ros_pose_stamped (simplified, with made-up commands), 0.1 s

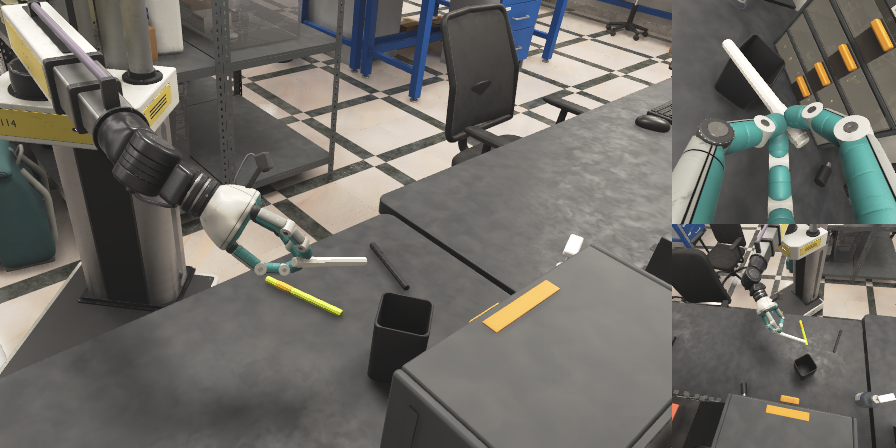R 530 621 231, 8 88 -47, 98 1 18, 2, tips 0 -5 143, 11 2 145, -11 0 144. Camera 1168 707 746, -82 -5 -58, -10 99 6
pose: {position: {x: 0.5296, y: 0.6214, z: 0.2313}, orientation: {x: -0.573, y: -0.639, z: -0.412, w: 0.306}}
gripper: {position: 0.0024}
thumb: {thumb_x: 0.0000, thumb_y: -0.0055, thumb_z: 0.1427}
index: {index_x: 0.0110, index_y: 0.0024, index_z: 0.1448}
middle: {middle_x: -0.0108, middle_y: 0.0005, middle_z: 0.1445}

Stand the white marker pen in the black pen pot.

pose: {position: {x: 0.5239, y: 0.6488, z: 0.2470}, orientation: {x: -0.428, y: -0.724, z: -0.493, w: 0.223}}
gripper: {position: 0.0000}
thumb: {thumb_x: 0.0000, thumb_y: 0.0023, thumb_z: 0.1372}
index: {index_x: -0.0087, index_y: -0.0050, index_z: 0.1326}
middle: {middle_x: 0.0087, middle_y: -0.0057, middle_z: 0.1332}
